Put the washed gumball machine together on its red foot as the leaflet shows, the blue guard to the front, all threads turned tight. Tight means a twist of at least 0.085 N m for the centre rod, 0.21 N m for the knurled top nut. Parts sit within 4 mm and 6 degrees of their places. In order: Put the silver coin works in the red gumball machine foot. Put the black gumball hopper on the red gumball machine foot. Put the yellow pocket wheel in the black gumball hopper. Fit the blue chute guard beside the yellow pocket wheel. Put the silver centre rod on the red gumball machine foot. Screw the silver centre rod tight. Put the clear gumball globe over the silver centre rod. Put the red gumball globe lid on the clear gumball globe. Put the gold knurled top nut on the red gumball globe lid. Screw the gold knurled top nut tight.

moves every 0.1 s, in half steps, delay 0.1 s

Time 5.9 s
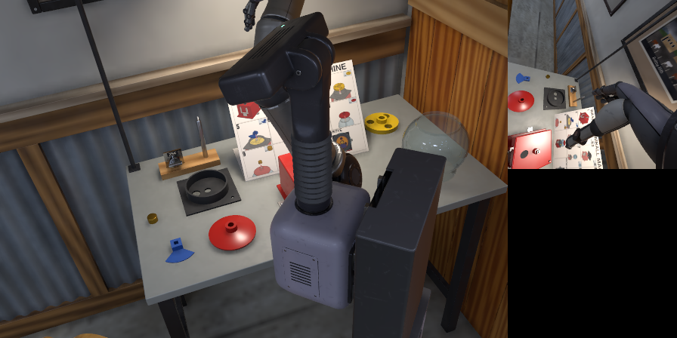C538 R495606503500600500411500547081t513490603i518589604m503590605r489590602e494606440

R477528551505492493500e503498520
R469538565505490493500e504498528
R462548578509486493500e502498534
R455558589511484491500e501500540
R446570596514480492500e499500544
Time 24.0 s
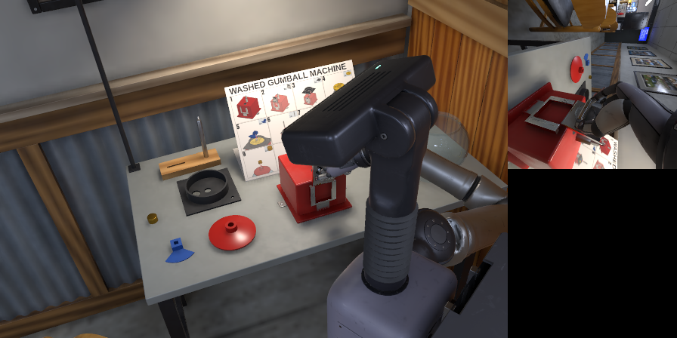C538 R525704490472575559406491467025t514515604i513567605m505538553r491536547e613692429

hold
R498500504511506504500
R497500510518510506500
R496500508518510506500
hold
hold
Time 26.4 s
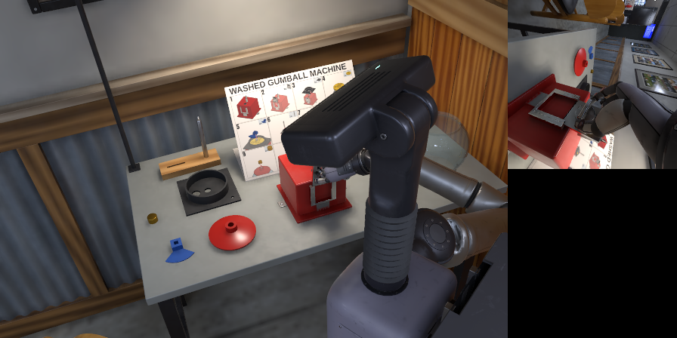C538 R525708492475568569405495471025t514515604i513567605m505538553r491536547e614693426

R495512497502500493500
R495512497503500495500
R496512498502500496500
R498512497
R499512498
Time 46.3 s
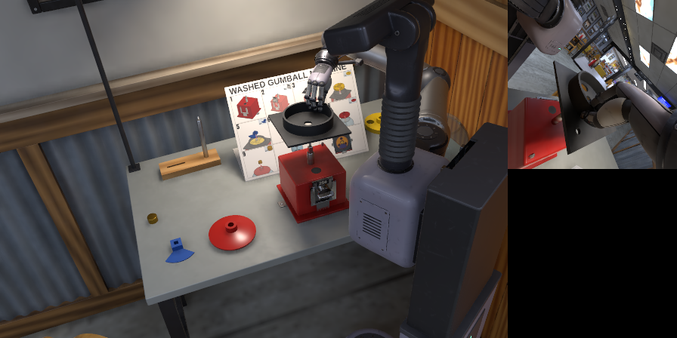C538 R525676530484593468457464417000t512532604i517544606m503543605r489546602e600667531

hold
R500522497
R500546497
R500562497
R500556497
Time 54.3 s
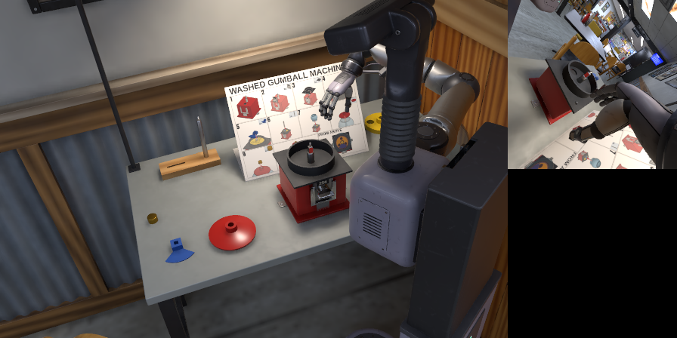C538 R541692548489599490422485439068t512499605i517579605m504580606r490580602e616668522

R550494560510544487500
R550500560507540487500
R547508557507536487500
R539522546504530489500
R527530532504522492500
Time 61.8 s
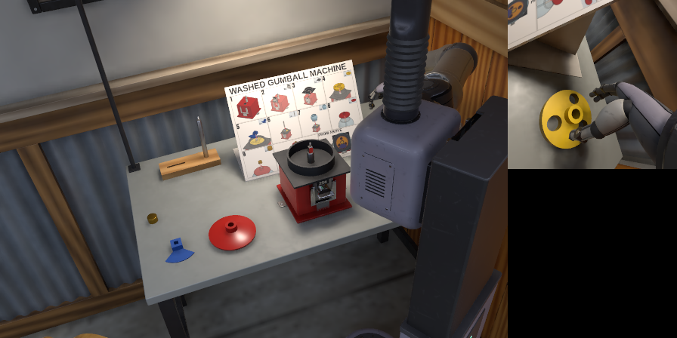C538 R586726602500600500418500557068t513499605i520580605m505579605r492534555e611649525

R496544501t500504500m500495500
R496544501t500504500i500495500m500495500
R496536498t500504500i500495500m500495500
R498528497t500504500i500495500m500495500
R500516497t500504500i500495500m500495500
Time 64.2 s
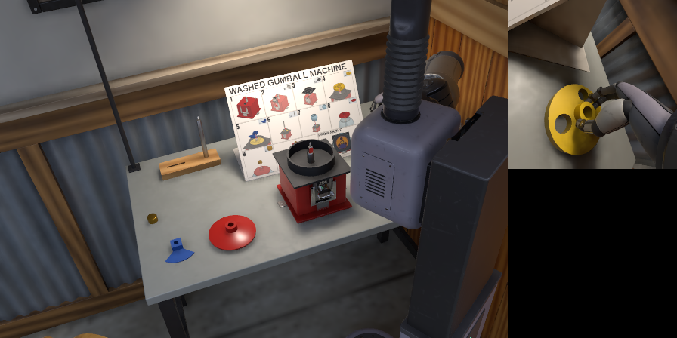C538 R585737602500600500418500557027t513517604i520557605m504556605r492534550e605655528

R500488497
R500472497500498500500
R499448498500496500500t501519495r500501498
R499426498500494500500
R498402497500492500500
R499384496500490500500
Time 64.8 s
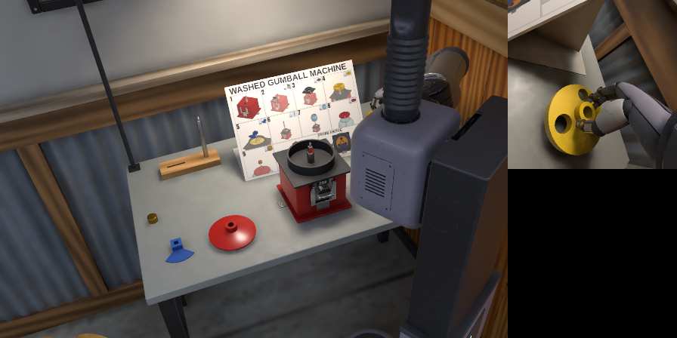C538 R585730602500600500417500556027t513517604i520557605m504556605r492535548e608651527

R499368496500486500500r500501499
R499360498500484500500
R499356498500482500500
R499356498500482500500
R499356496500480500500
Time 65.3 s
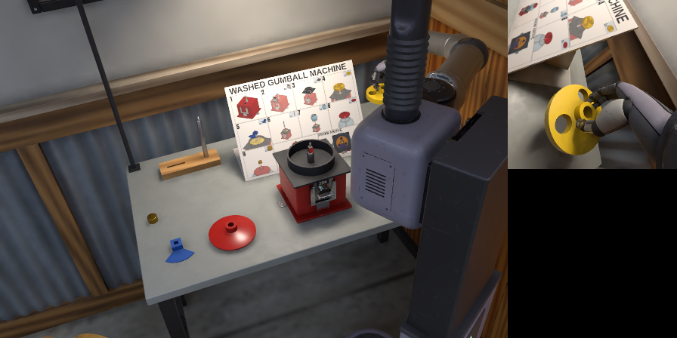C538 R585704602499600500412499547027t512517604i520557605m504557605r492536547e616644522

R494356492500478500500
R485358481500478500500
R470366465500476500500
R456382443499476498500
R438404421499474498500
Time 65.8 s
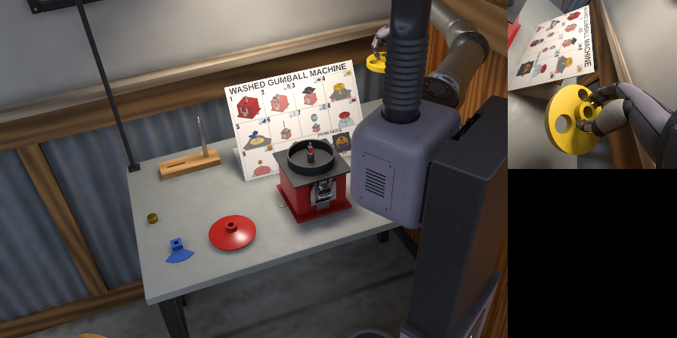C538 R583674600499600500406499533027t512517604i520557605m504557605r492536546e616641522

R426432406500476500500
R416458393500474500500
R412482388500474500500
R408500386498474501500
R408512386498474501500
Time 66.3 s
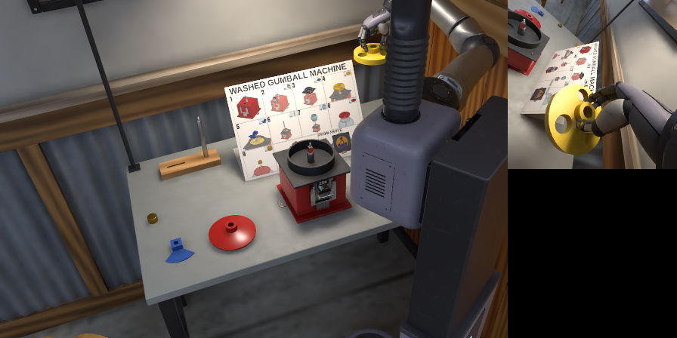C538 R569660582500600501401500515027t512517604i520557605m504557605r492536546e621643518

R408522386498476501500
R408530386498476501500
R410536388498476501500
R411540389498476501500
R411544389498476501500
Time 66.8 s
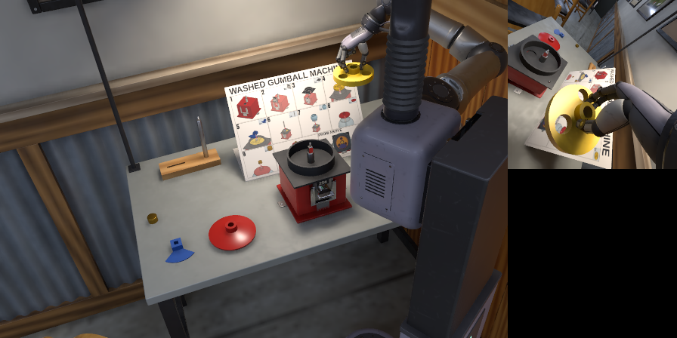C538 R550665559500600501400500498027t512517604i520557605m504557605r492536546e625645515

R414546390497478502500
R414550390497480502500
R415550391498480501500
R415552394498482501500
R419550400498484501500
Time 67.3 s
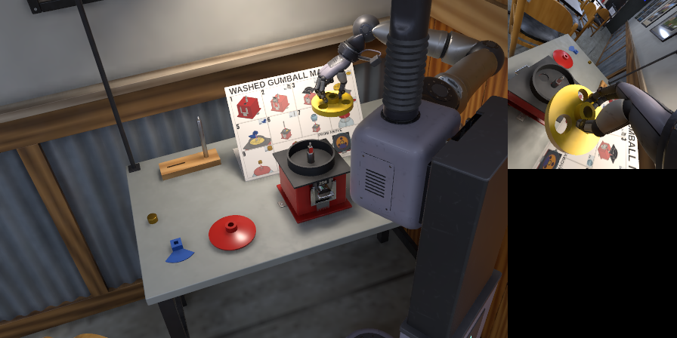C538 R532675536500600501402500482027t512517604i520557605m504557605r492536546e622645517

R430546410498488501500
R441540424498490501500
R453532440500492500500i498489497m501493498
R467522458
hold
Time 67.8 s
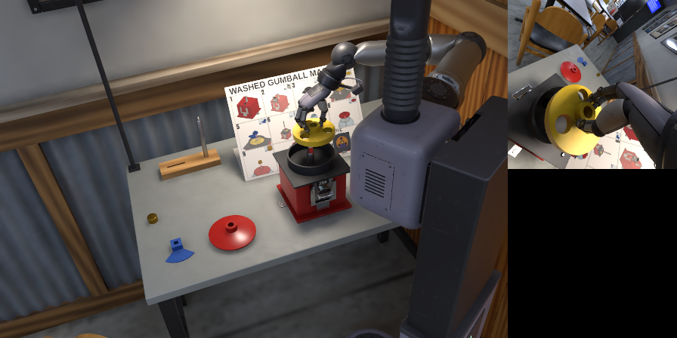C538 R518684519500600500404500473027t512517604i520557605m505557605r492536546e614641524

hold
R499498496
hold
hold
R499500498
R499502498
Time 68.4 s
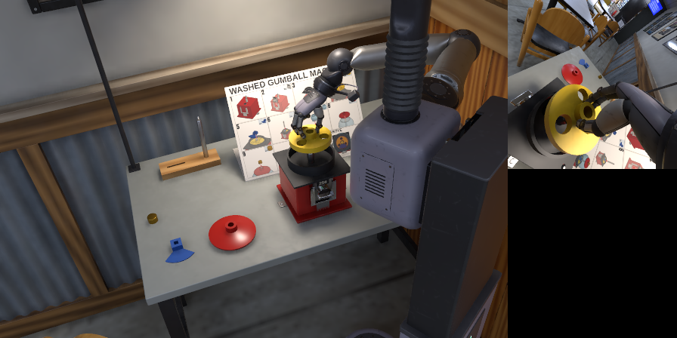C538 R516686516500600500404500472027t512517604i520557605m505557605r492536546e612640525

R500508500500502503500
R498510501
R500512500500502503500
R500512500501502502500
R500512500
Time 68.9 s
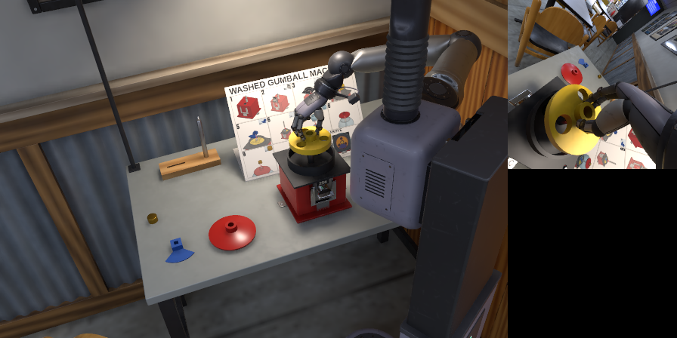C538 R516688516498600500404498473027t512517604i520557605m505557605r492536546e612641525

R499512498
R499512498
R499512498
R499512498
R499512498
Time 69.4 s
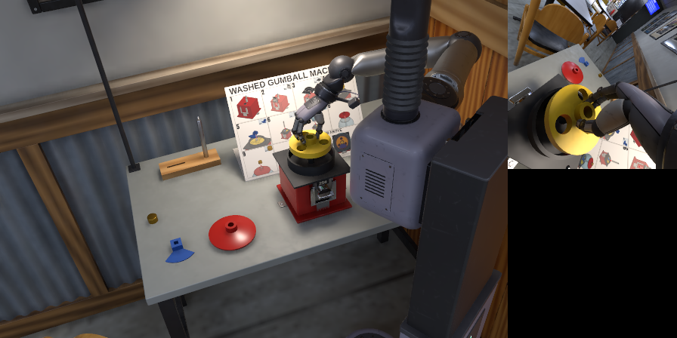C538 R516691516498600500404498474027t512517604i520557605m505557605r492536546e612641525

R499512498
R499512498
R499512498
R499512498
R499512498
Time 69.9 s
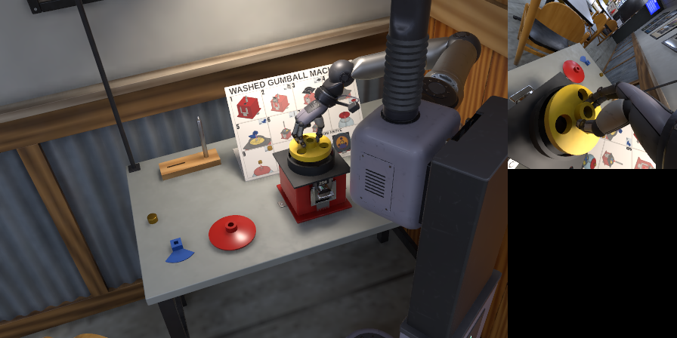C538 R516694516498600500404498474027t512517604i520557605m505557605r492536546e612642525

R499512498
R499512498
R499512498
R500512497
R500512497
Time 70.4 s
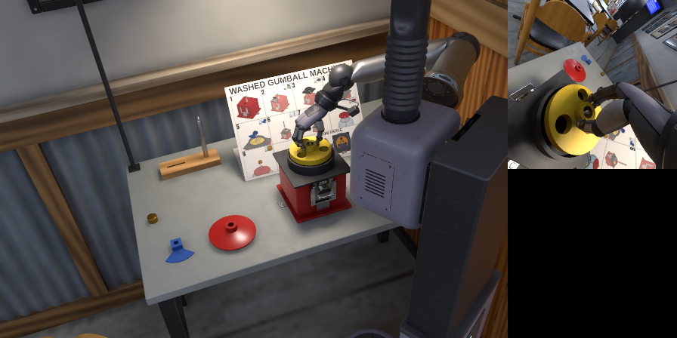C538 R516697516498600500404498474027t512517604i520557605m505557605r492536546e612642525

R499512498
R499512498
R499512498
R499512498
R499512498
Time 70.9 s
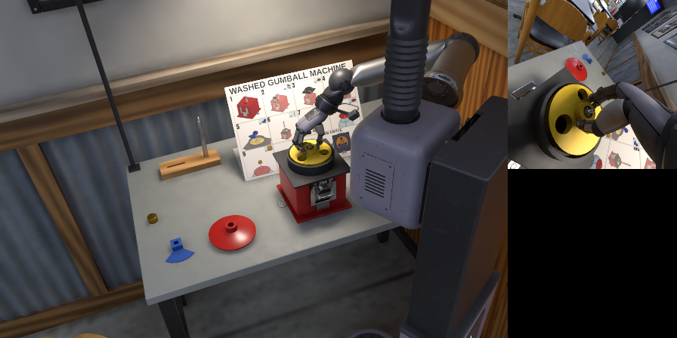C538 R516700516498600500404498474027t512517604i520557605m505557605r492536546e611642525

R499512498
R499512498t503518496
R499512498
R499512498
R499512498
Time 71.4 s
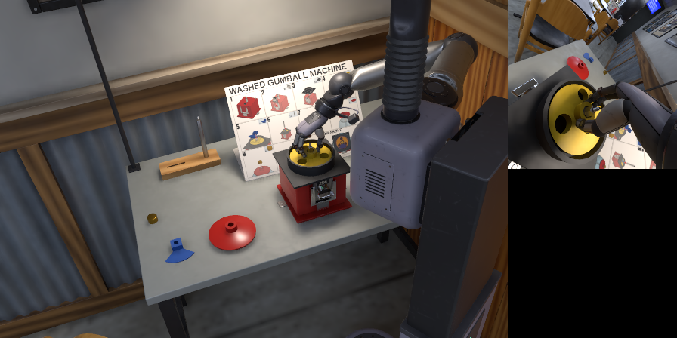C538 R516703516498600500404498474028t513517604i520557605m505557605r492536546e611643526

R500510497
R500506497
R500504497
hold
hold
Rt501510499i499494499m500496499
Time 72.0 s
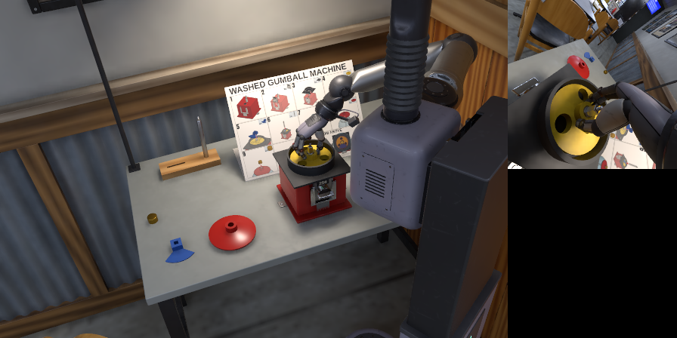C538 R516704516498600500404498474029t513516605i520557606m505557605r492536546e610643526

R499502498t500500501i500499500m500499500
R499500498t500499500i500502500m500502500
Rt500498500i500503500m500503500
R500498497t500497499i500504500m500504500
R500494497t500493499i500509500m500510500r500499502
R499484498t500486500i500516500m500517500r500499504
R499470498i500517500m500517500r500499504
R499448498r500499505
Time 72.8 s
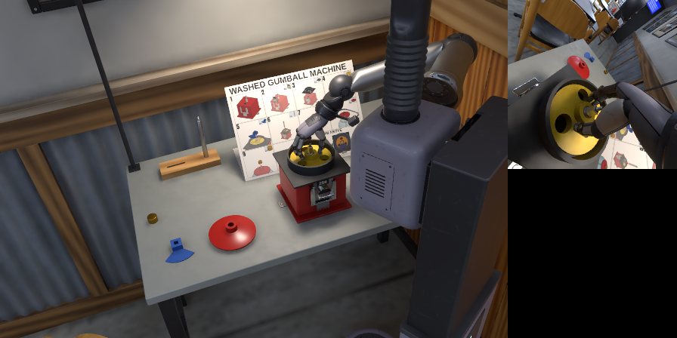C538 R516703516498600500404498474046t513509604i520567606m505567606r492535548e611643526

R494428499500502500500r500499505
R477416500500506500500
R451416503499508498500r500500503
R418440506499510498500
R392470508500512497500
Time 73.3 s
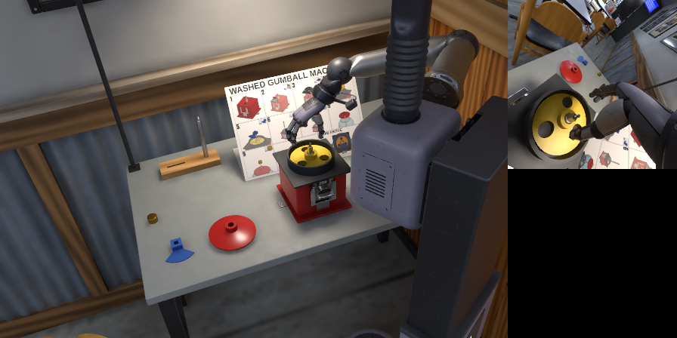C538 R513689516498600500403498476066t513500605i520579606m505579605r492534555e610640526

R389504508500512497500e388472539
R402524505499510498500
R433540502
R460542501500504500500
R483532498
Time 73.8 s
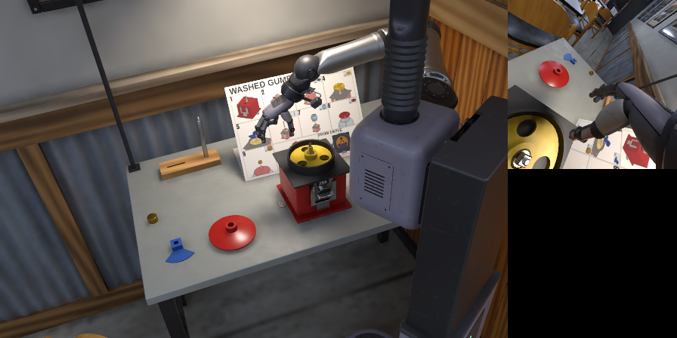C538 R493689518500600499401500483066t513500605i520579606m505579605r492534555e589634534

R493518498
hold
hold
hold
hold
hold
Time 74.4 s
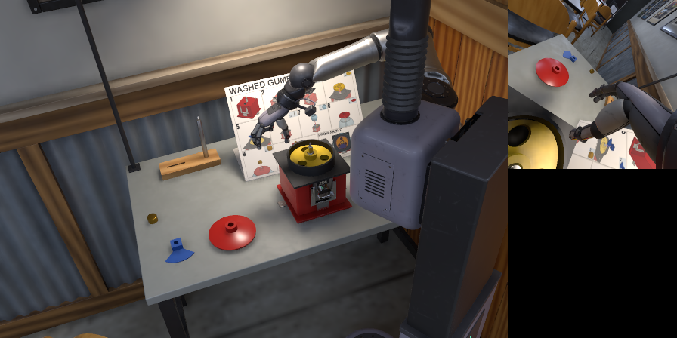C538 R491693518500600500401500484066t513500605i520579606m505579605r492534555e586635534

hold
R502498499
hold
hold
R500500497
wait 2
B500501501
B503509510
B507523527
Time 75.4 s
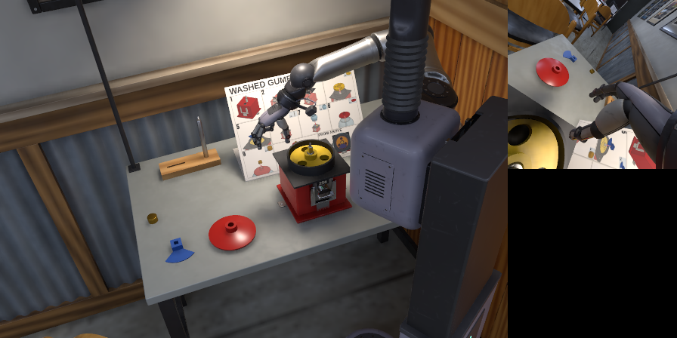C538 R491693518500600500401500484066t513500605i520579606m505579605r492534555e586635534

B511538546
R487500493 B514549559
B515554564
B515551560
B512542550
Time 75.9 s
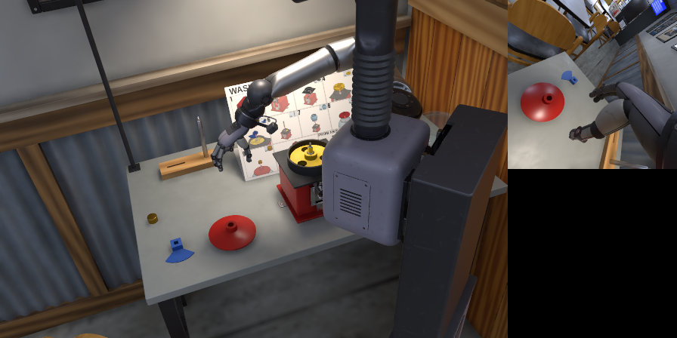C538 R460694495500600500405500469066t513500605i520579606m505579605r492534555e551635526

B508527534
B503512515
hold
hold
hold
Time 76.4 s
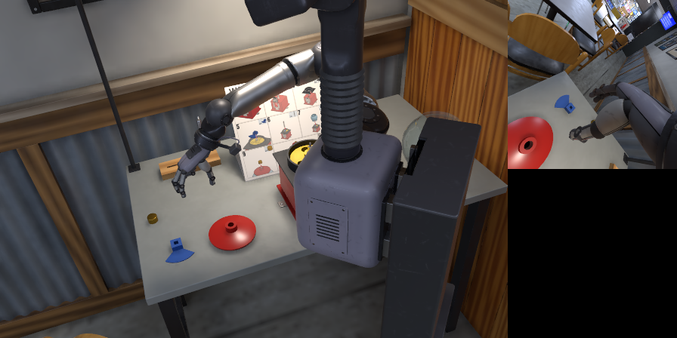C538 R442693477500600500409500459066t513500605i520579606m505579605r492534555e530635518

hold
hold
hold
hold
R486516495
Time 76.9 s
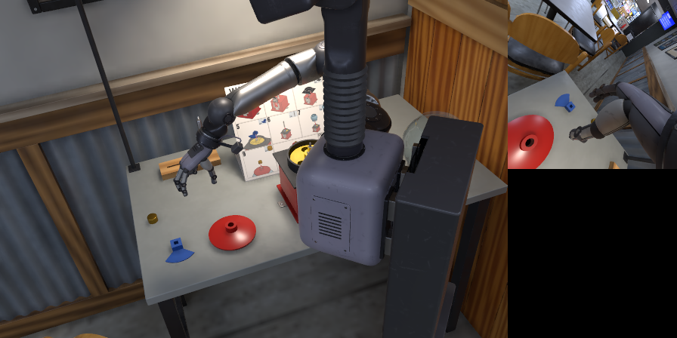C538 R443693478500600500409500459066t513500605i520579606m505579605r492534555e530635518

R471534492500502500500
R453556489500504500500
R443570489500506500500
R436580487500508500500
R432588487501510502500e416536477
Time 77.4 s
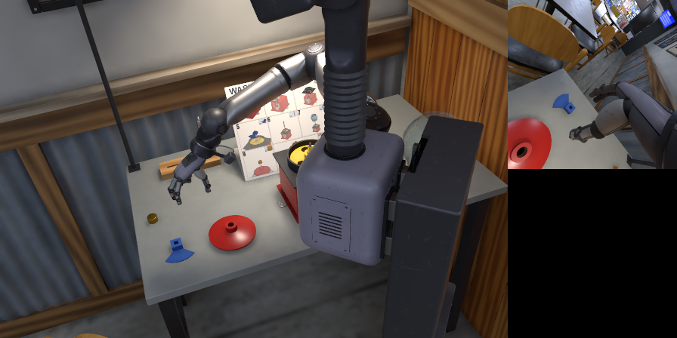C538 R437701477500600499408500461066t513500605i520579606m505579605r492534555e522636517

R433594486501510502500e418544473
R436592487501510502500
R446586489501508502500
R454574490501508502500
R468562492
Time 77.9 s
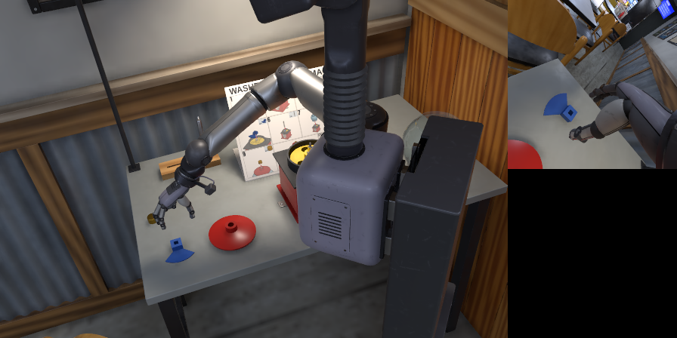C538 R423720475500600500406500467066t513500605i520579606m505579605r492534555e506644511

R479550493e472536481
R492532496500502500500
hold
hold
R499498498
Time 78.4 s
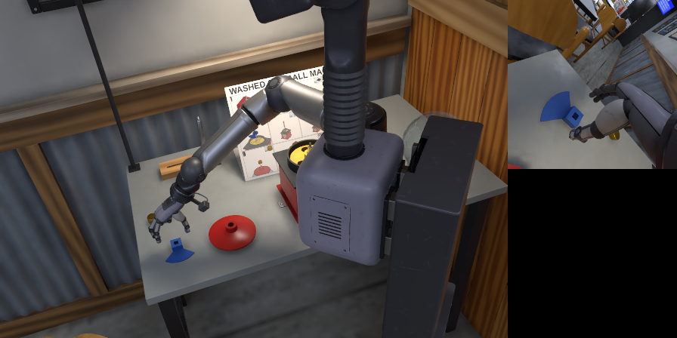C538 R418730474500600500405500470066t513500605i520579606m505579605r492534555e500650508

hold
hold
R502516499t500504500i500496500m500495500
R503532498
R504544499t500504500
R502542499t500504500i500496500m500495500
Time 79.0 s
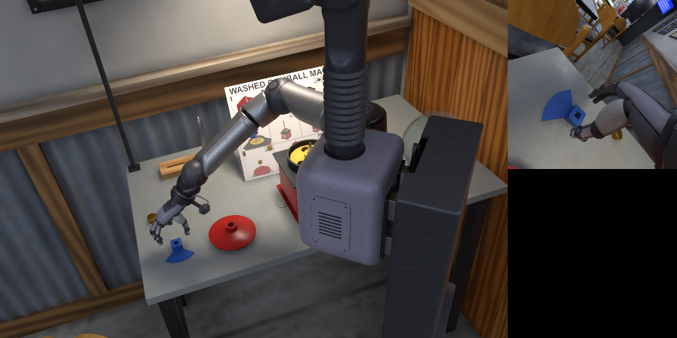C538 R419733474500600500405500470060t513503605i520576606m505575605r492534555e500652507

R502534499t499504500i500496500m500495500
R502528499t499504500m500495500
R502518499t500504500i500496500m500495500
Rt500504500i500496500m500495500
Rt500504500i500496500m500495500
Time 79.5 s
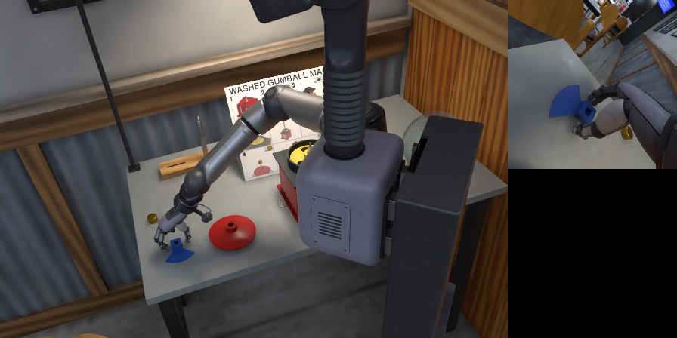C538 R419740474500600500405500470049t513508605i520570606m505568606r492534555e499655505

R500498497t500504500i500496500m500495500
Rt500504500i500495500m500494500
Rt500504500i500495500m500494500
Rt500504500i500494500m500494500
Rt500504500i500494500m500494500
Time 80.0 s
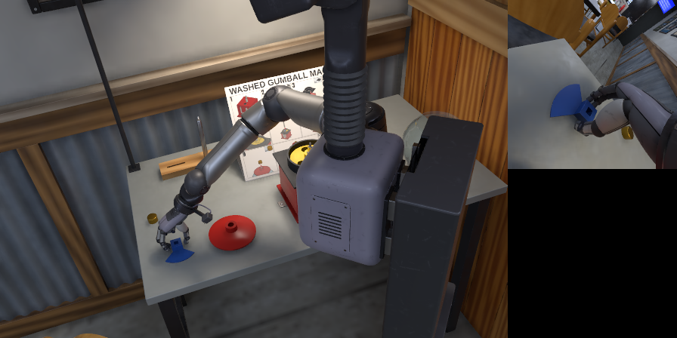C538 R419740474500600500405500470036t513514605i520564606m505560606r492534555e498656505

Rt500505500i500494500m500494500
Rt500505500i500494500m500494500
Rt500500499i500494500m500499500
Ri500494500m500500499
Rt500506499i500498499m500496498
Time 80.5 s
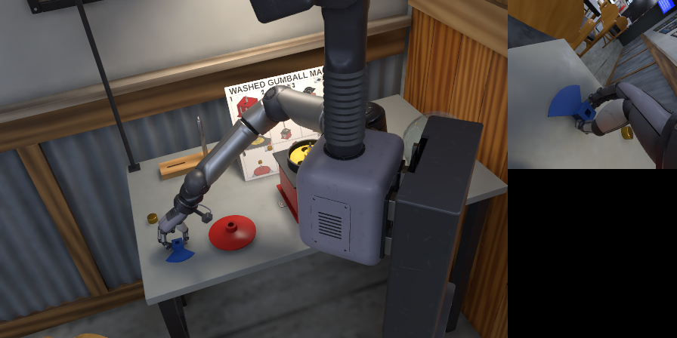C538 R419740474500600500405500470028t513515605i520556606m505555606r492534555e498656505

Rt501513498i499497498m500493497r500500498
Rt501519497i499495498m500492497
Ri499494498m500492497r500500497
Ri499493498m499491497
Rr500500498
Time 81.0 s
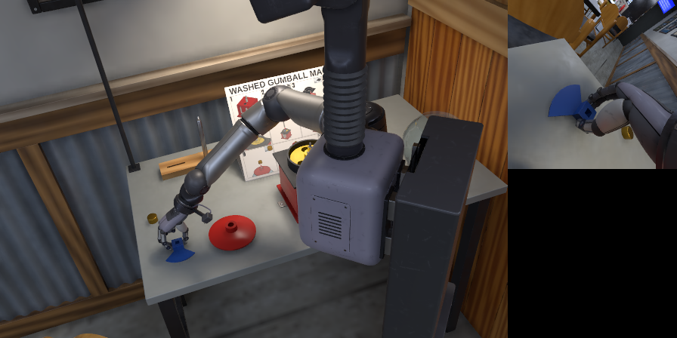C538 R419740474500600500405500470025t513517605i520555605m506555605r492534553e498656505

Rr500500498
hold
R500490497r500500498
R500476497
R503456500r500500498
R511438504e520468520
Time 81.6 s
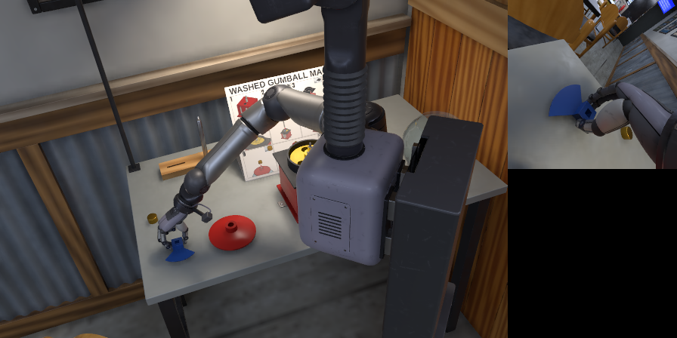C538 R419739474500600500405500470025t513517605i520555605m505554606r492534550e499655506

R531426511e543460532
R557424521r500501498e569456543
R583428531e594456548
R600432541e610462546
R609436544502500499500
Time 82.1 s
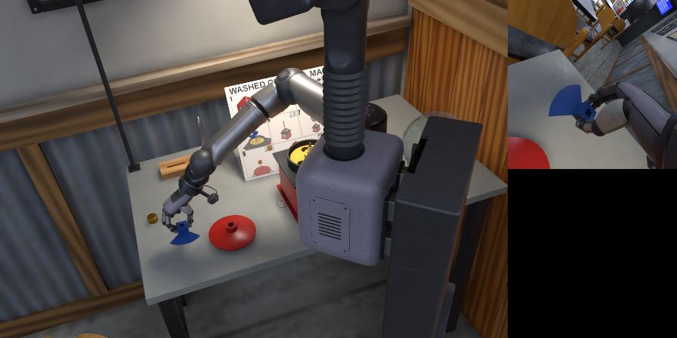C538 R426725478500600500405500470025t513517605i520555605m505554606r492535548e509647512

R611438545r499501499
R611440545
R614442545
R614444545
R615444547
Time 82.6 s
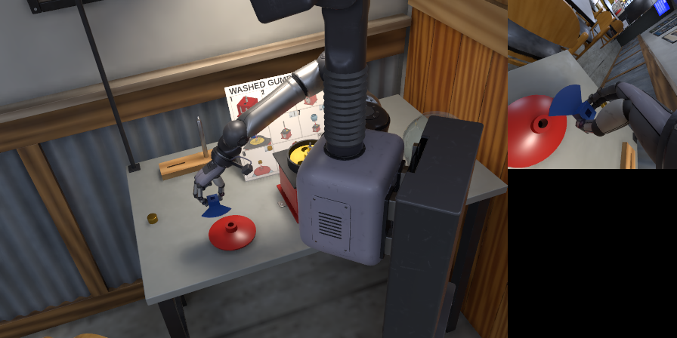C538 R449712488499600501405500470025t513517605i520555605m505554606r491536546e536641519

R615446547
R614446548
R614448548
R614448548e630544429
R617450548499500498500e614542421
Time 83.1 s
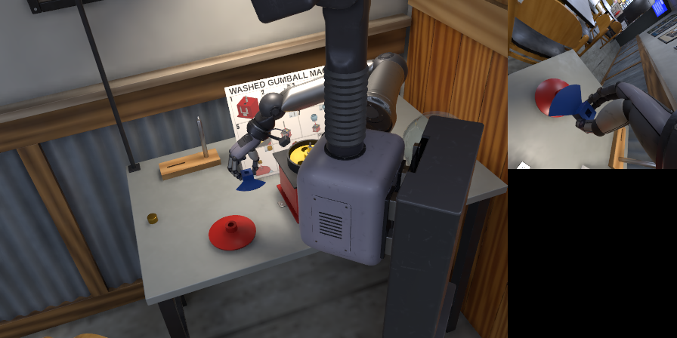C538 R474701498499600501405500470025t513517605i520555605m505554606r491536546e568646511

R618450550e604538416
R618454550
R615456550
R608464547
R597472543
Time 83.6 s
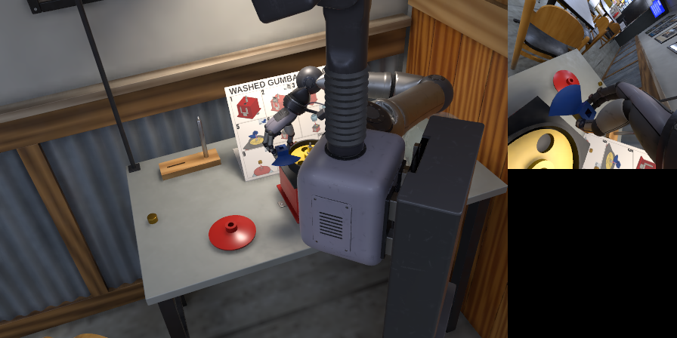C538 R498691508499600500405499470025t513517605i520555605m505554606r491536546e589654494

R580486537
R561500529
R540508519
R520508510
hold
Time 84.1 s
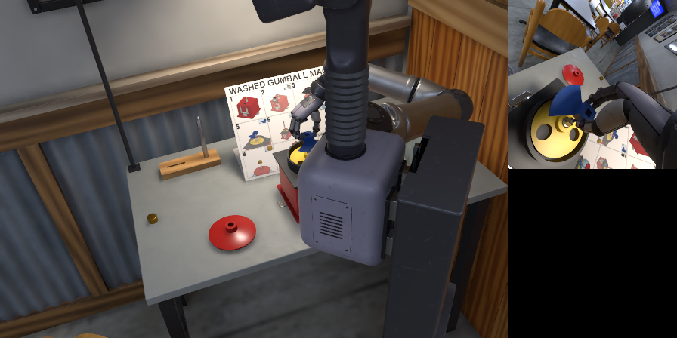C538 R515688515500600500405500470025t513517605i520555605m505554606r491536546e596658484

R500500500
hold
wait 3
R496500501
hold
hold
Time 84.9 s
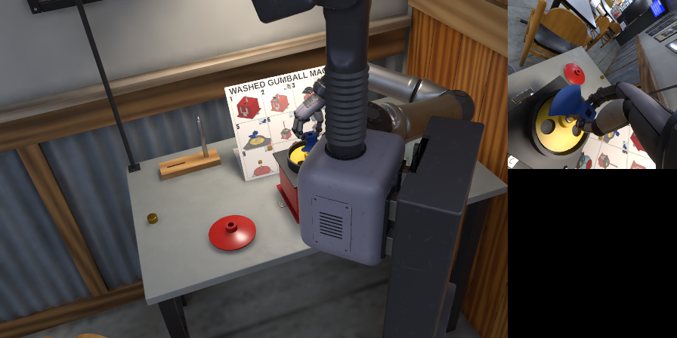C538 R516689516500600500405500470025t513517605i520555605m505554606r491536546e596658484

hold
hold
R499502498
R500506497503496500500
R500510497504494502500t499516496i500494499m500490496
R499512496504494502500
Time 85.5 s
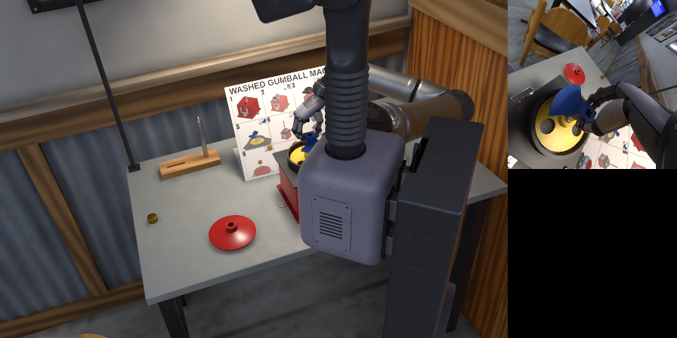C538 R516690516500600501405500469025t513517605i520555605m505554606r491536546e596658484

R498514497503494500500
R498514497
R499514498
R499512498
R499514498t502516497
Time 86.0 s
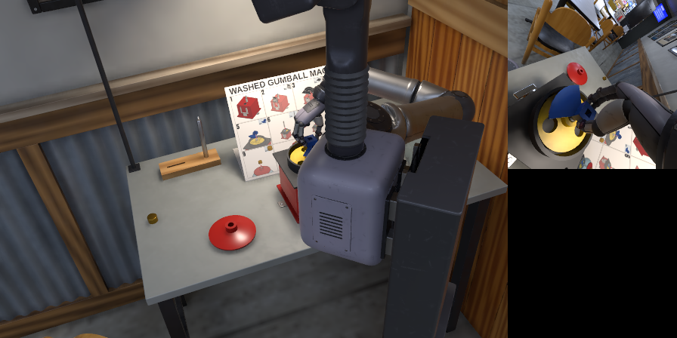C538 R516693516499600502406500466025t511517604i520555606m505554606r491536546e596658483

R499514498
R499514498
R497512500
R499514498
R499516498
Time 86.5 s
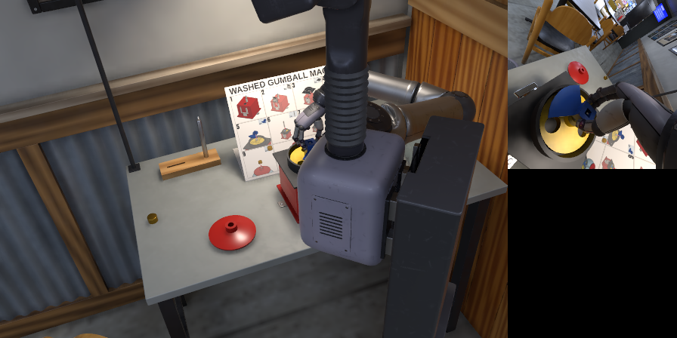C538 R516695516499600502406500466025t512517605i520555606m505554605r491536546e597658483

R499514498
R499514498
R499514498
R499514498
R499510498
